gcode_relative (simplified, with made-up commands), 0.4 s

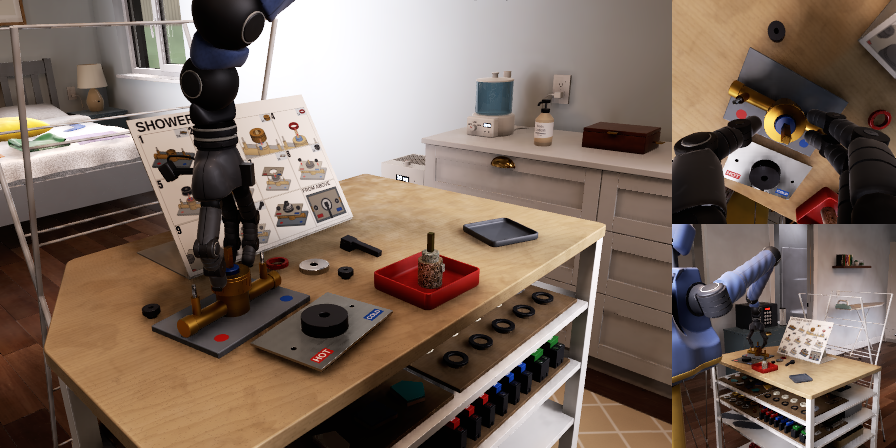R 786 111 86, 1 0 -100, 34 -94 1, 58, tips 0 -41 177, 15 39 178, -15 40 178. Camera 233 694 420, 50 -80 -33, -85 -52 -4

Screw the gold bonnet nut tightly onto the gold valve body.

G91 G1 X0.2 Y-0.3 Z-7.4 A-0.2 B-0.1 C22.2 S58.5
